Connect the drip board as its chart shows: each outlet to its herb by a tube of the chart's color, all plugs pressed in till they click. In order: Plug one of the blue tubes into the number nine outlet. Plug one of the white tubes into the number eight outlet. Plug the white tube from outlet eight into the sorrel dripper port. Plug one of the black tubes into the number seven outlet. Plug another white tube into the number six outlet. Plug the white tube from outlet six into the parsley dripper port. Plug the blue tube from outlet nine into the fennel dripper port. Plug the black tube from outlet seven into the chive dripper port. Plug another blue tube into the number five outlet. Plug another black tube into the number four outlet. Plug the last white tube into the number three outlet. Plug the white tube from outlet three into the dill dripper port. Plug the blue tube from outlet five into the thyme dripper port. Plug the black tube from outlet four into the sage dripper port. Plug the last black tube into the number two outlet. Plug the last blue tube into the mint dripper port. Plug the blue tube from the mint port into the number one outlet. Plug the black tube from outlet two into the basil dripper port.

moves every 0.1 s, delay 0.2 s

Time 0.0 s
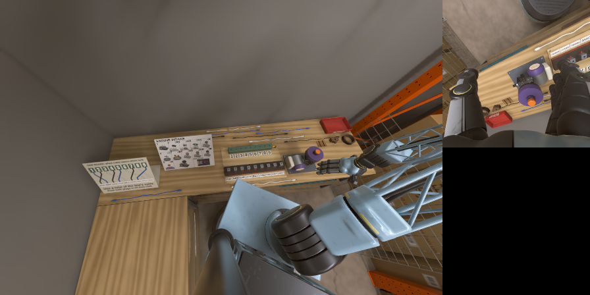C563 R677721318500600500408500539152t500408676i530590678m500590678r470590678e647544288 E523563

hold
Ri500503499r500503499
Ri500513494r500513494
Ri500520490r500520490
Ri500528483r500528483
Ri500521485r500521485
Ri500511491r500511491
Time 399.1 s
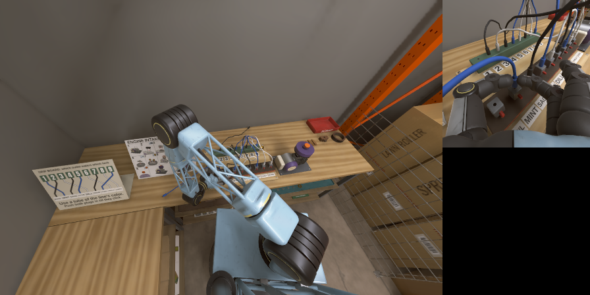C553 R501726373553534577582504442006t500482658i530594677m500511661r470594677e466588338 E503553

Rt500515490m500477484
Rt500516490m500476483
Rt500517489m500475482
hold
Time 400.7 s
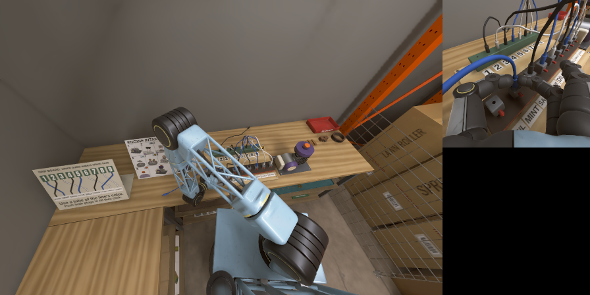C553 R501728373554533578581504442006t500482657i530594677m500511661r470594677e465591339 E503553

R500502500
hold
hold
hold
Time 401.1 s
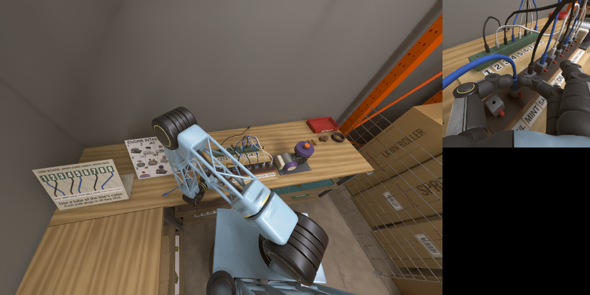C553 R501728373553534578581504442006t500482657i530594677m500511661r470594677e465590339 E503553

hold
R500500500t500511494m500482488
R500499500t500503499m500495498
Rt500499500m500500501
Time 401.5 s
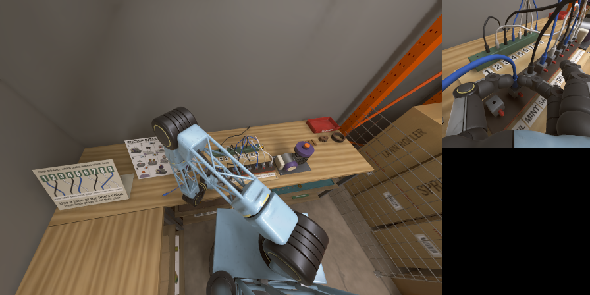C553 R501728373553534578582504442006t500482657i530594677m500511661r470594677e465590339 E503553

Rm500501500
Rt500499500
R499499499t500499499m500501499
R493498487t500496500m500504500
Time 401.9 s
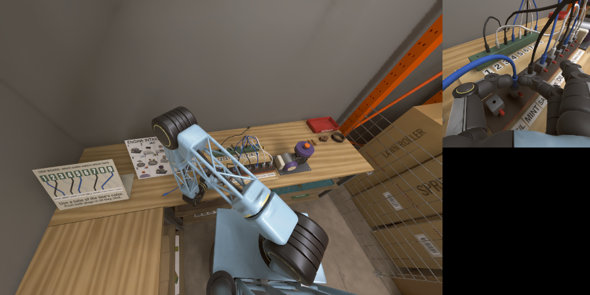C553 R501728372553534577582504442008t500481658i530594677m500512662r470594677e465590339 E503553

R487496472t500492500i500513493m500510499r500513494
R485491456i500517491m500510499r500519489
R486485445500501501500t500496500i500521487m500506499r500518489
R481477445497501505500t500500501i500516489r500514490
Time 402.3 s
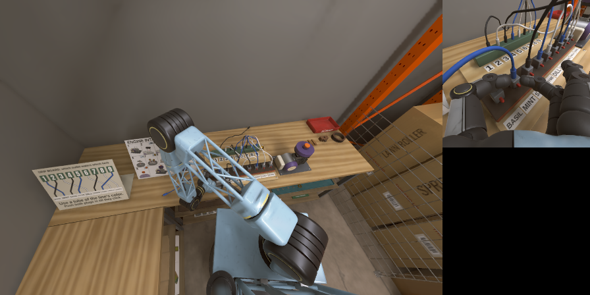C553 R497726364553534577582504442019t500476657i530601674m500518661r470601674e463589336 E503553

R472470453494501509500t500502501i500512490r500513490
R463474467489502514500i500508493
R456481480486502518500t500501500r500506495
R453488490484503521500i500503498
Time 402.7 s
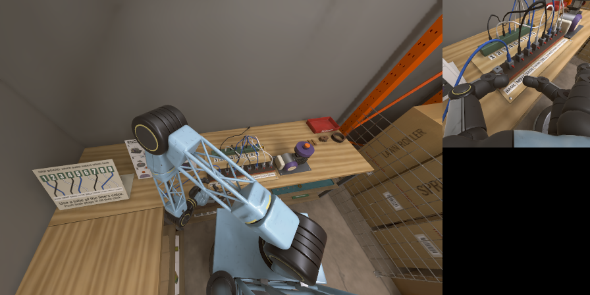C553 R487716342550544575581508442024t500475658i530620661m500522660r470620661e461578325 E503553

R453492495482503522500i500502499
R454495498481504523500r500501499
R456497500480504523500
R458499501479505522500
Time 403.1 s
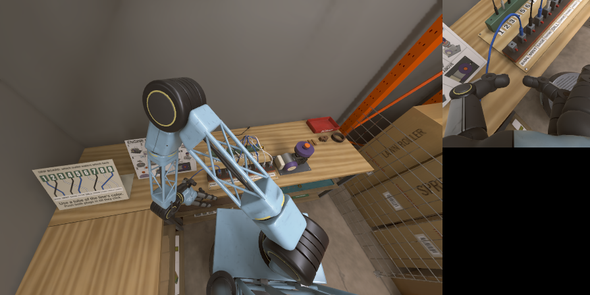C553 R466712337535573559574517435024t500476658i530625657m500522660r470624658e476558327 E503553

R458501502479505521500
R458503503479505521500
R458505504478506521500
R456506505477506520500
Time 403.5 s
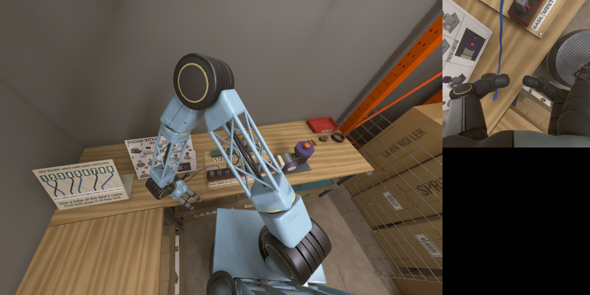C553 R447713336513594532563517424024t500476658i530624658m500522660r470625657e494550337 E503553

R454508506476506519500
R451513507476506518500e529544546
R449518508478506517500e517549539
R456526507483504514500e507553533
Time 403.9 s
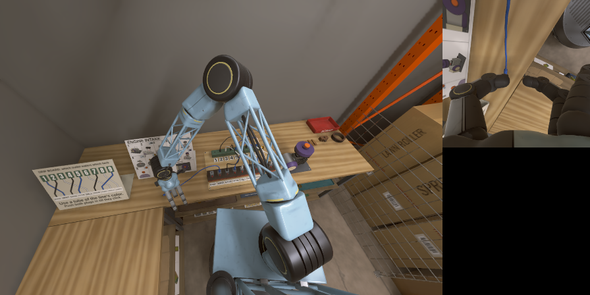C553 R427716336488599499551505414024t500476658i530624658m500522660r470625657e509558354 E503553

R469535506488503510500e502554528
R484535505494502506500e498543518
R494528502
R499516500
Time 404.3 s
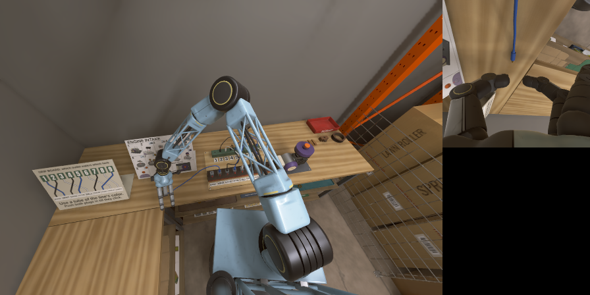C553 R410728338473594478546493412024t500476658i530624658m500522660r470625657e511580367 E503553

R500506501
hold
hold
R501500500
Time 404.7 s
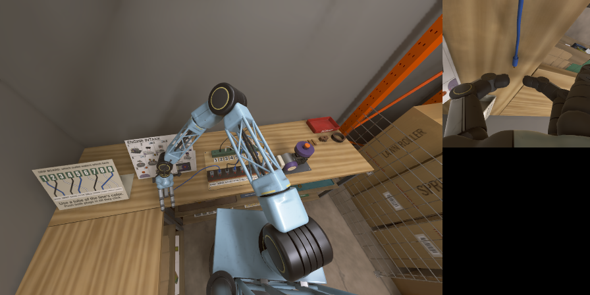C553 R409734338471593478546493412024t500476658i530624658m500522660r470625657e510587370 E503553

hold
hold
R500500500
R500505500
R502517500500502500500
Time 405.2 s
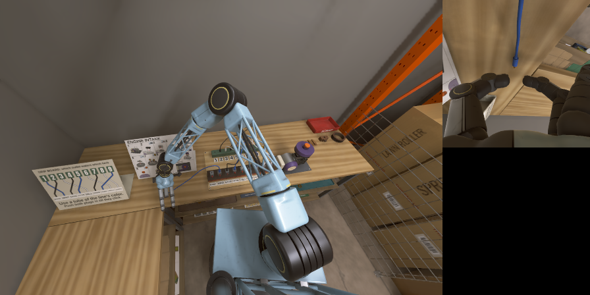C553 R410734338471593478546493411024t500476658i530624658m500522660r470625657e510587370 E503553

R503528500500504500500e483509498
R502531499500505500500e481511497
R502528499500504500500e483513497
R502522500e488510497
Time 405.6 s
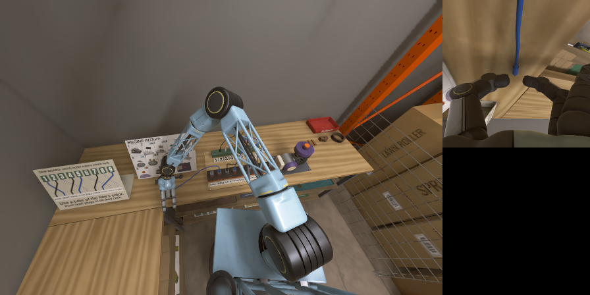C553 R410744338470593479543493410024t500476658i530624658m500522660r470625657e506592369 E503553

R501513500e492506498
Re496503499
hold
R502506499499500499500t500499503
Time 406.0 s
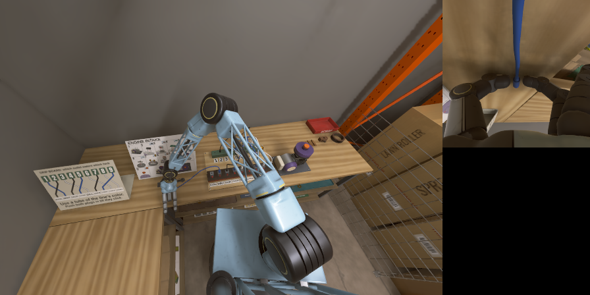C553 R410752338469593480540494409022t500477656i530624658m500522660r470625657e501596369 E503553

Rt500498503
hold
R501504499t500498504
R500501499
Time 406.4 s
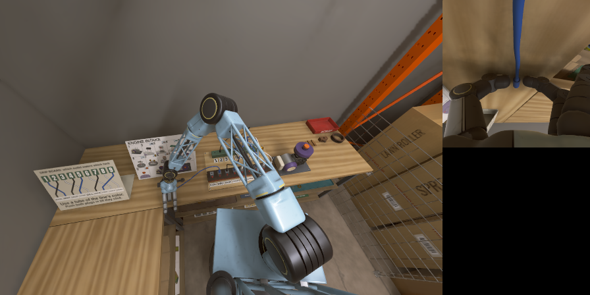C553 R410752338469593480540494409022t500477656i530624658m500522660r470625657e501596368 E503553

R499498499t500497504
R498499499t500496504
R498502499t500501501m500497500
R500505498t500505500m500495500
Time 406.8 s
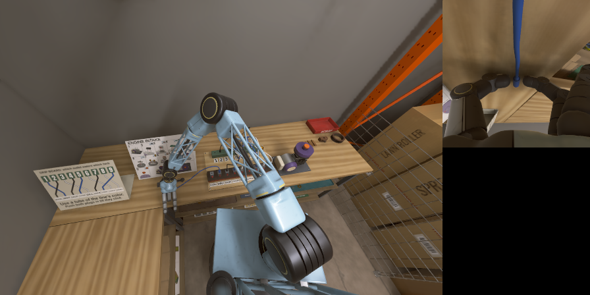C553 R410751338470593480540493409023t500476658i530624658m500522660r470625657e501595368 E503553

R501506498m500495500
R502506497m500495500
Rm500495500
Rt500502501m500495500
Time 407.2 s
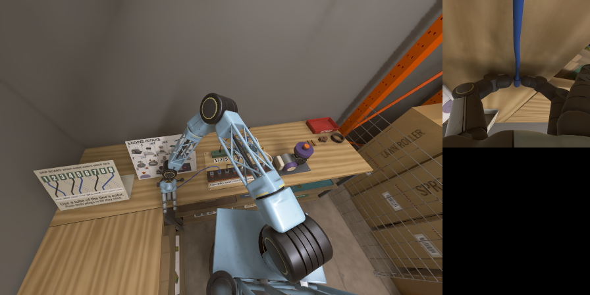C553 R409751339469593480540494409015t500480657i530624658m500518660r470625657e501596369 E503553

Rm500498500
Rt500502499i500499500m500493496r500498502
Rt500507496i500496503m500484490r500493506
Rt500513493i500493506m500476484r500493506
